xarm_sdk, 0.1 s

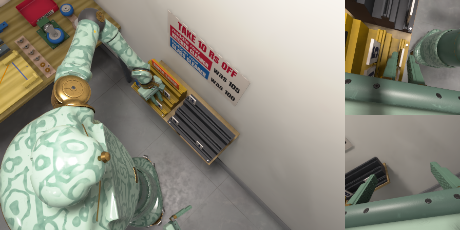R 326 -219 220, 90 32 -29, 28 -94 -18, 110. L 296 345 106, 23 -39 -89, -86 -51 0, 21. Base. Camera 250 -129 1373, 7 29 -95, 97 -23 0
right.set_servo_cartesian([326.1, -218.8, 220.3, -148.7, -70.1, -13.4])
right.set_gripper_position(850)
left.set_servo_cartesian([295.9, 344.7, 106.0, 179.9, -26.9, -59.1])
left.set_gripper_position(159)
base.move(0.0, 0.0, 0.0)

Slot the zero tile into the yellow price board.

left.set_servo_cartesian([287.4, 342.7, 131.7, 179.8, -27.0, -59.1])
base.move(0.0, -0.2, 0.0)
